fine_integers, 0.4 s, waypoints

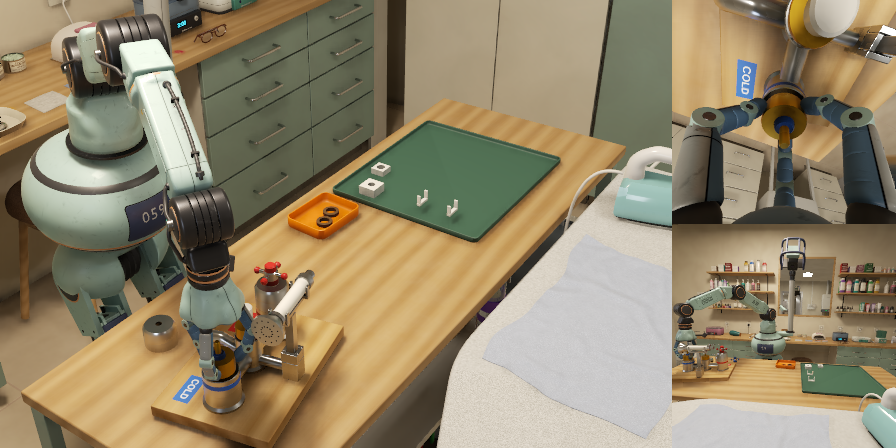R 576 -326 107, 0 0 -100, 100 -5 0, 41, tips 0 -29 146, 25 13 146, -24 15 146. Base. Camera 1333 -1034 996, -50 67 -54, 81 59 -2
57611,-32617,10700,22711,21698,-8,4097,0,-2860,14629,2539,1325,14576,-2371,1531,14627,0,0,0

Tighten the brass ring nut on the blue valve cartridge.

57615,-32622,10746,22235,22185,-8,3668,0,-2922,14632,2636,1343,14580,-2435,1564,14630,-1,-1,1
